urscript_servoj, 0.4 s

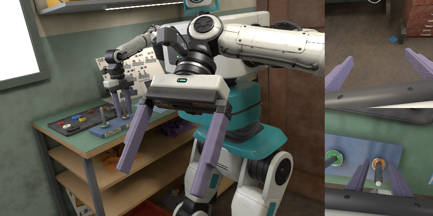R joints 78 123 -88 142 -92 80 -77, 185 -432 50, 0 0 -100, -99 -11 0, 46. L joints 83 67 -68 131 -127 93 -106, 511 319 210, 69 20 -69, 29 -96 0, 128. Torso joints 324. Base. Camera 687 615 429, -53 -78 -31, -79 59 -14
servoj([1.3660, 2.1539, -1.5309, 2.4834, -1.6049, 1.4010, -1.3512]) # right
rq_move(163) # right
servoj([1.4489, 1.1715, -1.1931, 2.2829, -2.2221, 1.6152, -1.8454]) # left
rq_move(0) # left
set_torso([0.324])
set_base([0.000, 0.000, 0.0000])

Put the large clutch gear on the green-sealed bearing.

servoj([1.3788, 2.0991, -1.4749, 2.2692, -1.5407, 1.4550, -1.5127]) # right
rq_move(115) # right
servoj([1.4511, 1.1703, -1.1919, 2.2813, -2.2194, 1.6170, -1.8470]) # left
set_torso([0.323])
